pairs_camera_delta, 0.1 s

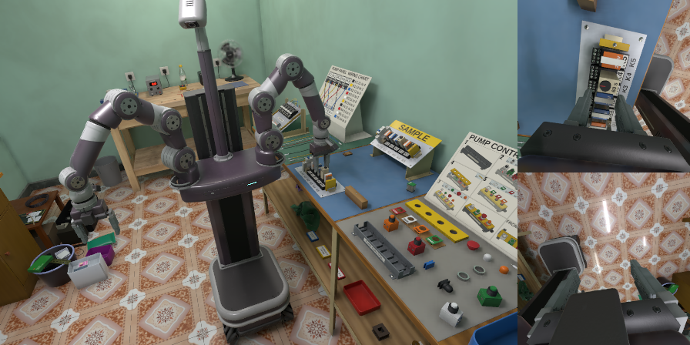R -539 211 1007, 10 86 51, -95 24 -21, 94. L 290 -27 1365, 11 86 50, -95 24 -21, 43. Base. Camera 776, -10 -86 -51

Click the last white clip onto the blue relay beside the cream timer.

R: position x=+0 y=+0 z=+0 rotation rx=+0.0 ry=+0.0 rz=-0.1 | L: position x=-5 y=-34 z=-17 | base forward=+0 left=+0 turn_left=+0.0
